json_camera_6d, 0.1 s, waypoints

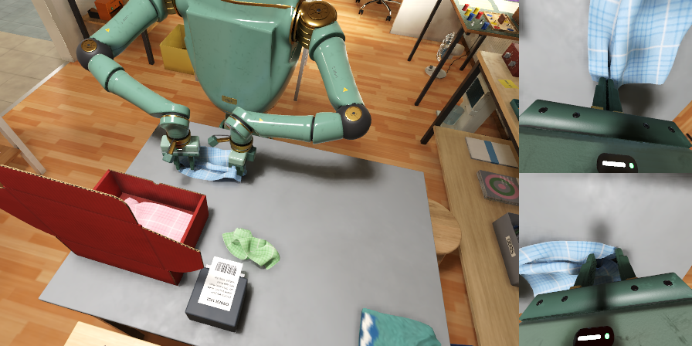R -249 -24 954, -7 62 78, -100 -1 -9, 35. L -63 -7 947, -7 62 78, 24 -75 62, 2. Base. Camera 784, 6 -62 -79
{"right": {"position": [-0.249, -0.024, 0.954], "rotation": [0.046, 0.787, -0.616, -0.996, -0.008, -0.086], "gripper": 0.035}, "left": {"position": [-0.063, -0.007, 0.947], "rotation": [-0.968, -0.231, 0.097, 0.240, -0.748, 0.619], "gripper": 0.002}, "base": [0.000, 0.000, 0.000]}

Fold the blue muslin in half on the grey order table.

{"right": {"position": [-0.248, -0.017, 0.966], "rotation": [-0.213, 0.758, -0.617, -0.975, -0.210, 0.078], "gripper": 0.035}, "left": {"position": [-0.064, -0.008, 0.947], "rotation": [-0.969, -0.229, 0.094, 0.237, -0.752, 0.615], "gripper": 0.000}, "base": [0.000, 0.000, 0.000]}
